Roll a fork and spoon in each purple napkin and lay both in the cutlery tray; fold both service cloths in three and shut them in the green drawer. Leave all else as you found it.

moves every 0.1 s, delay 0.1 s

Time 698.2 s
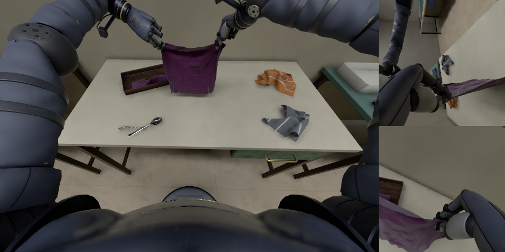C557 R532563393475596515505486599000t516541625i523549625m506547625r490543556l478542551e602523305 L473563394559571540444500583000t513455624i525453625m507446628r490457556l478458551e429532321 E500557

hold
hold
hold
hold
hold
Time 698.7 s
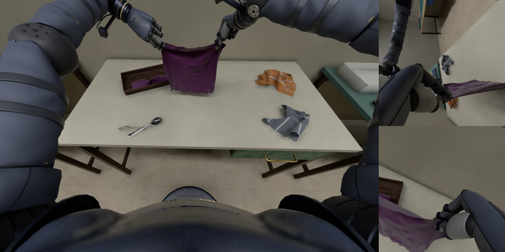C557 R532563393475596515505486599000t516541625i523549625m506547625r490543556l478542551e602523305 L473563394559571540444500583000t513455624i525453625m507446628r490457556l478458551e429532321 E500557

hold
hold
hold
hold
hold
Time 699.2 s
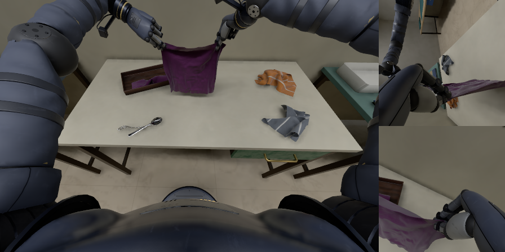C557 R532563393475596515505486599000t516541625i523549625m506547625r490543556l478542551e602523305 L473563394559571540444500583000t513455624i525453625m507446628r490457556l478458551e429532321 E500557

hold
hold
hold
hold
hold
